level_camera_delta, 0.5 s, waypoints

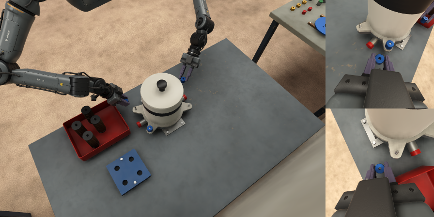R -197 929 550, 46 88 15, 31 -1 -95, 26. L 106 920 688, -36 61 -70, -89 0 45, 27. Base. Camera 994, -1 88 48, 100 1 0

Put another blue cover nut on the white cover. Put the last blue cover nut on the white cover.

R536471465500504500474 L519477387500469500474 B500500500
